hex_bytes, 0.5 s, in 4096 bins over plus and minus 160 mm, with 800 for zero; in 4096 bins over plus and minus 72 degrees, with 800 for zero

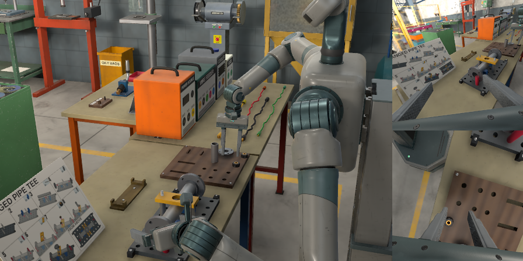R 135 895 1901, -5 100 -3, -98 -4 18, 52. L -105 725 1091, -42 41 81, 89 0 46, 128. Base. Camera 986, 0 38 92, 100 1 0

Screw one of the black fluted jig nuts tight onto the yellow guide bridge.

5AA71B9C58427E06DE98B803804802800800800000800800800
